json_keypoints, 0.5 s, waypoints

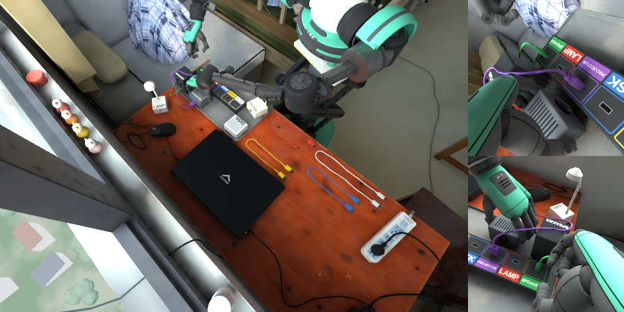R 465 -292 110, -9 36 -93, 97 25 0, 15, tips 17 26 106, 17 68 108, 6 44 74, -10 41 66, -21 39 59. L 543 -154 39, 12 3 -99, -3 100 3, 68, tips 31 -7 124, 19 -92 125, 3 -88 126, -14 -85 122, -28 -81 109. Base. Camera 734 517 878, -18 -37 -91, -87 50 -3
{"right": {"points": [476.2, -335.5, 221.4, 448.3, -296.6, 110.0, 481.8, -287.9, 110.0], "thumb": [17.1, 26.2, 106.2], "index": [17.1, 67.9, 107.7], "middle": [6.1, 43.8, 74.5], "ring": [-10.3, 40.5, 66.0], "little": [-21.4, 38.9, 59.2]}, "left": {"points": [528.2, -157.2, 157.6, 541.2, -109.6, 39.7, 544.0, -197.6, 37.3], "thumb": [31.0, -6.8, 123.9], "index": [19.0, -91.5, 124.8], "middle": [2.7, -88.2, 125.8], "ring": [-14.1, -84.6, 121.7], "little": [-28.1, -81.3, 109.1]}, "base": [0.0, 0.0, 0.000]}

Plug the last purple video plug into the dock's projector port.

{"right": {"points": [476.1, -335.4, 221.3, 448.1, -296.5, 109.9, 481.7, -287.8, 109.9], "thumb": [17.0, 25.6, 106.8], "index": [17.1, 67.6, 107.5], "middle": [6.1, 43.9, 74.7], "ring": [-10.3, 40.6, 66.2], "little": [-21.1, 38.9, 59.2]}, "left": {"points": [528.0, -156.9, 158.2, 540.9, -102.3, 40.4, 544.2, -204.4, 37.8], "thumb": [25.2, 2.4, 123.8], "index": [19.5, -100.6, 125.2], "middle": [3.2, -97.6, 125.9], "ring": [-13.7, -93.9, 121.6], "little": [-28.0, -91.0, 108.6]}}
